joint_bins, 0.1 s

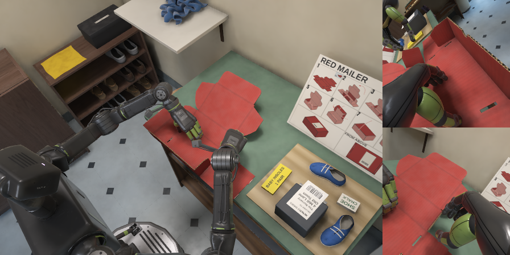R joints 74 43 -57 91 70 -60 28, 608 -145 95, 12 33 -94, 93 30 23, 34, tips 15 23 124, 21 72 126, 4 72 125, -12 72 121, -27 74 110. L joints 71 19 -50 67 88 -87 -48, 556 51 16, 0 -1 -100, -2 100 -1, 78, tips 17 1 124, 21 -92 125, 4 -92 125, -12 -94 122, -28 -95 107. Torso joints 241. Base. Camera 222 -609 1025, 30 54 -79, 74 -66 -17

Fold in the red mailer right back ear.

129 126 129 124 139 125 109 89 128 128 128 128 128 128 128 128 128 128 128 128 128 128 128 128 128 128 128 128 128 128 202 128 128 128 128 128 128 128 128 128 128 128 128 128 128 128 128 128 128 128
